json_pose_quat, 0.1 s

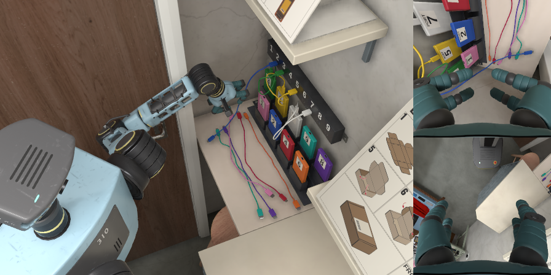R 330 -81 565, 0 0 -100, 0 100 0, 112, tips 19 -66 131, 19 66 131, -19 66 131, -19 -66 131. L 88 668 235, 17 50 -85, -67 -58 -47, 26, tips 19 21 109, 19 -21 109, -19 -21 109, -19 21 109. Base. Camera 502 -124 1240, -34 50 -80, 87 49 -6
{"right": {"position": [0.330, -0.081, 0.565], "rotation": [0.001, 0.000, -1.000, 0.001], "gripper": 0.112, "thumb": [0.019, -0.066, 0.131], "index": [0.019, 0.066, 0.131], "middle": [-0.019, 0.066, 0.131], "ring": [-0.019, -0.066, 0.131]}, "left": {"position": [0.088, 0.668, 0.235], "rotation": [0.273, -0.888, 0.370, 0.016], "gripper": 0.026, "thumb": [0.019, 0.021, 0.109], "index": [0.019, -0.021, 0.109], "middle": [-0.019, -0.021, 0.109], "ring": [-0.019, 0.021, 0.109]}, "base": [0.000, 0.000, 0.000]}

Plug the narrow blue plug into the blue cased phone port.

{"left": {"position": [0.080, 0.653, 0.199], "rotation": [0.261, -0.775, 0.567, 0.096], "gripper": 0.025}}
